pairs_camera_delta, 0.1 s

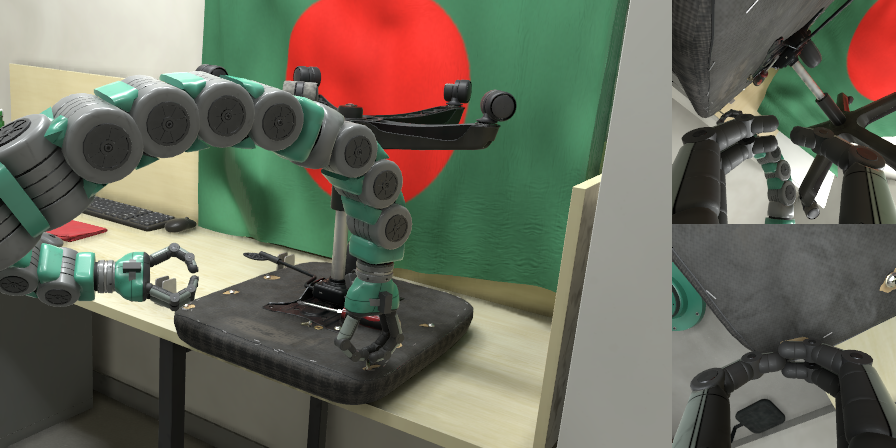R 51 227 1200, -7 96 25, 86 -7 50, 0, tips 0 -7 126, 12 3 127, -12 5 128. L -253 95 1336, 97 1 23, -11 -86 50, 11, tips 0 15 130, 12 -13 131, -12 -14 131. Camera 591, 7 -97 -25

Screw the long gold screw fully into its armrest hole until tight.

R: position x=-1 y=+3 z=+3 rotation rx=-2.2 ry=+28.9 rz=+7.9 thumb thumb_x=+0 thumb_y=+0 thumb_z=+1 index index_x=+0 index_y=+3 index_z=+1 middle middle_x=+0 middle_y=+1 middle_z=+1 | L: position x=+0 y=+0 z=+0 grip=-1 thumb thumb_x=+0 thumb_y=+0 thumb_z=+0 index index_x=+0 index_y=+0 index_z=+0 middle middle_x=+0 middle_y=+0 middle_z=+0
